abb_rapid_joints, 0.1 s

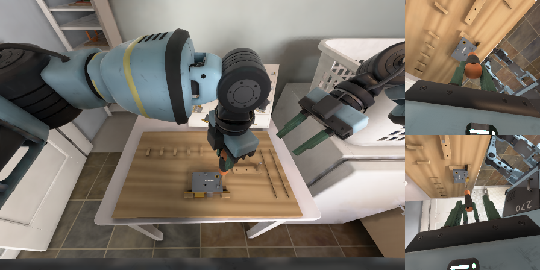R joints 107 63 -65 110 -54 85 119, 424 -213 1008, -23 63 -74, -94 -35 -1, 46. L joints 128 5 -88 100 99 -91 29, 404 -58 967, 1 -1 -100, -91 -41 -1, 32. Torso joints 378. Base. Head 0 48. Camera 203 0 1278, 67 0 -74, 0 -100 0
T_ROB_R: MoveAbsJ [106.5,63.0,-64.6,110.4,-53.5,84.7,119.0], vmax, fine, tool0;
T_ROB_R: g_MoveTo 45.7;
T_ROB_L: MoveAbsJ [128.4,5.2,-88.0,99.9,99.1,-90.8,29.2], vmax, fine, tool0;
T_ROB_L: g_MoveTo 32.5;
Set_torso [378.1];
Set_base [0.0,0.0,0.0];
Set_head [-0.1,48.0];

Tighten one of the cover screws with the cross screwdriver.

T_ROB_R: MoveAbsJ [106.3,63.0,-64.8,110.4,-53.6,84.7,119.0], vmax, fine, tool0;
T_ROB_L: MoveAbsJ [128.9,5.1,-88.7,99.5,99.8,-90.3,57.9], vmax, fine, tool0;
T_ROB_L: g_MoveTo 19.8;
Set_base [-0.2,-0.1,0.0];
Set_head [0.0,48.0];
